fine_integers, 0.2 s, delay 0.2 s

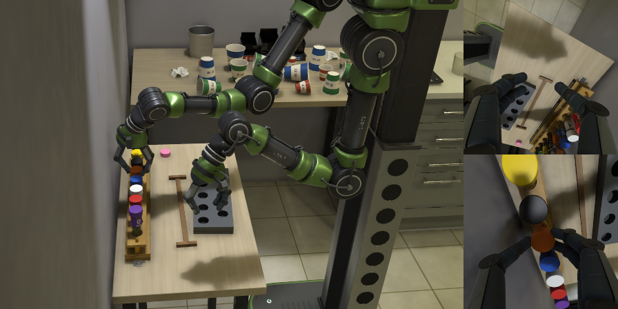R 653 -8 1026, -4 0 -100, -98 18 4, 26, tips 0 -21 144, 12 23 146, -12 23 145. L 460 245 1072, 0 0 -100, 94 34 -1, 44, tips 0 31 145, 12 -30 147, -12 -30 146. Base. Camera 591 1386 1984, -14 -83 -54, -99 13 4
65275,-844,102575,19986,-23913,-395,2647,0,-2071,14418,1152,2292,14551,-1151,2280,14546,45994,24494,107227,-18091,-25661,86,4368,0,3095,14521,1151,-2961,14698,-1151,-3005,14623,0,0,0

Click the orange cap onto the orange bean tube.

65190,-842,100701,19976,-23895,-414,1147,0,1687,12072,1151,-957,13090,-1152,-897,13137,45947,24489,107243,-18089,-25658,80,4339,0,3058,14572,1151,-2949,14705,-1151,-3029,14623,-4,-3,-3
